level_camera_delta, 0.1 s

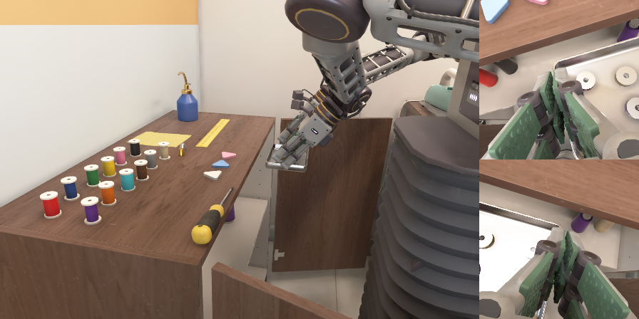R 149 326 976, -60 79 13, 22 1 97, 2. L 119 327 821, -60 79 14, 23 0 97, 2. Camera 1160, 1 37 93, 100 -1 0

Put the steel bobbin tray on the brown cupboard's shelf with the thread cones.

R498552485501499499498 L497552483499500500498
